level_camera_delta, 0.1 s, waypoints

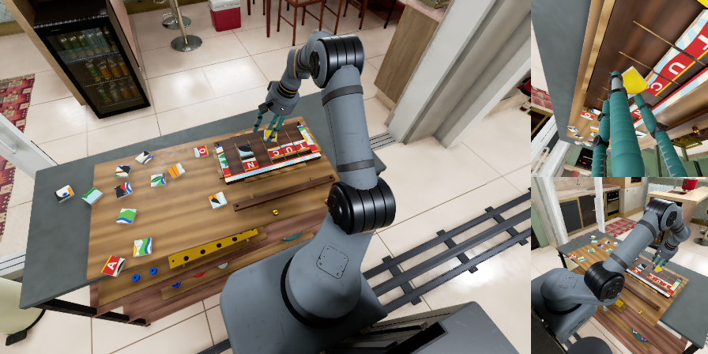R -2 680 675, -34 94 3, 94 34 -5, 58. Base. Camera 766, 0 82 57, 100 0 0

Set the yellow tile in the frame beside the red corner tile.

R548501519500479501493 B500500500
